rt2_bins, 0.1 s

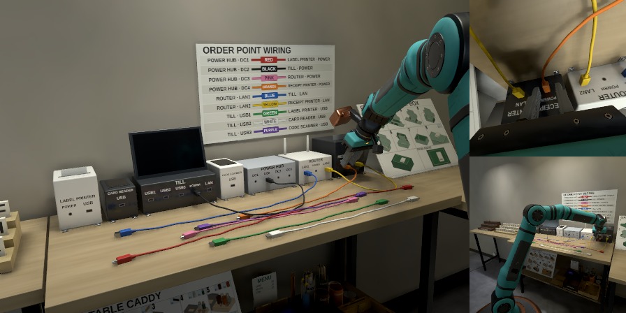R 912 -354 59, 55 7 -83, -13 99 0, 29. Camera -97 413 330, 93 -32 -19, -34 -94 -5

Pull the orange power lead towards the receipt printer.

0 118 133 134 128 127 139 212
